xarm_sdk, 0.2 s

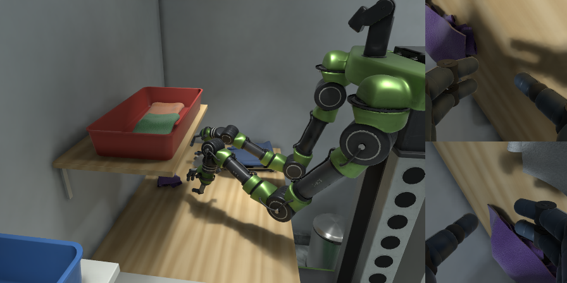R 680 -385 115, 64 -18 -75, -65 40 -65, 35, tips 0 -26 146, 12 26 147, -12 26 147. L 636 -98 81, 57 -39 -72, -40 64 -66, 35, tips 0 27 146, 12 -25 147, -12 -25 147. Base. Camera 399 963 806, 12 -90 -43, -99 -14 0
right.set_servo_cartesian([679.6, -385.4, 115.0, -139.1, 8.0, -114.8])
right.set_gripper_position(233)
right.move_thumb(0.0, -26.1, 145.6)
right.move_index(11.5, 25.5, 146.6)
right.move_middle(-11.5, 25.7, 146.7)
left.set_servo_cartesian([635.9, -98.2, 80.8, -137.5, 11.8, -137.3])
left.set_gripper_position(234)
left.move_thumb(0.0, 26.7, 145.6)
left.move_index(11.5, -24.9, 146.8)
left.move_middle(-11.5, -25.2, 146.7)
base.move(0.0, 0.0, 0.0)

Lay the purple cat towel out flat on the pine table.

right.set_servo_cartesian([679.6, -385.4, 114.9, -139.1, 8.0, -114.8])
right.move_thumb(0.0, -26.3, 145.7)
right.move_index(11.5, 25.0, 147.1)
right.move_middle(-11.5, 25.2, 147.2)
left.set_servo_cartesian([650.5, -122.3, 78.9, -134.5, 4.0, -131.4])
left.move_thumb(0.0, 26.6, 146.0)
left.move_index(11.5, -25.2, 146.9)
left.move_middle(-11.5, -25.7, 147.1)
base.move(0.1, -0.1, 0.0)
